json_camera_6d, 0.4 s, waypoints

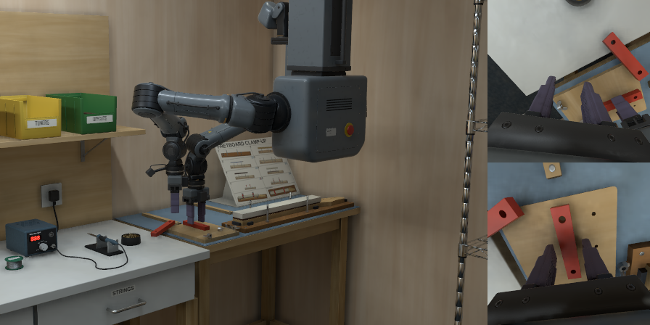R -180 216 2673, -1 99 16, 72 -10 69, 42. L -243 161 2500, -1 99 17, -9 -17 98, 42. Base. Camera 1588, 1 -99 -16
{"right": {"position": [-0.180, 0.216, 2.673], "rotation": [-0.698, -0.119, 0.706, 0.716, -0.103, 0.691], "gripper": 0.042}, "left": {"position": [-0.243, 0.161, 2.500], "rotation": [-0.996, 0.002, -0.087, -0.087, -0.167, 0.982], "gripper": 0.042}, "base": [0.000, 0.000, 0.000]}

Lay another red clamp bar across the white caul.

{"right": {"position": [-0.180, 0.229, 2.675], "rotation": [-0.698, -0.122, 0.705, 0.716, -0.100, 0.691], "gripper": 0.042}, "left": {"position": [-0.243, 0.160, 2.500], "rotation": [-0.996, 0.002, -0.088, -0.087, -0.168, 0.982], "gripper": 0.042}, "base": [0.000, 0.000, 0.000]}
